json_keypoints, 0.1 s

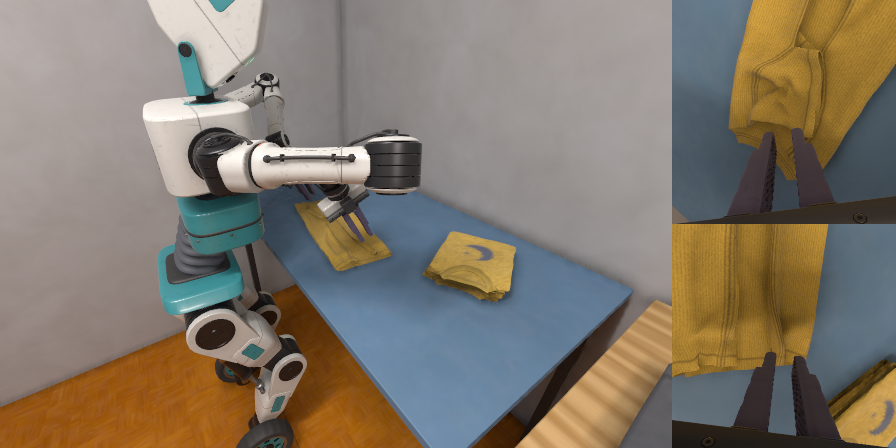R 396 -195 83, 46 -5 -89, 88 -13 46, 18. L 376 146 87, 45 21 -87, -78 -37 -50, 18. Base. Camera -30 -824 555, 41 77 -50, 87 -48 -4
{"right": {"points": [340.5, -188.1, 189.9, 378.7, -192.2, 74.6, 412.3, -197.2, 92.3]}, "left": {"points": [321.5, 120.8, 191.2, 361.0, 138.9, 77.7, 390.8, 153.0, 96.7]}, "base": [0.0, 0.0, 0.000]}

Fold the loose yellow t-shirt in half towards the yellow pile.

{"right": {"points": [351.1, -181.3, 206.3, 378.7, -184.8, 88.0, 413.5, -191.3, 102.4]}, "left": {"points": [333.5, 138.2, 205.8, 362.4, 151.9, 88.6, 393.4, 167.4, 104.2]}, "base": [-0.2, 0.0, 0.000]}
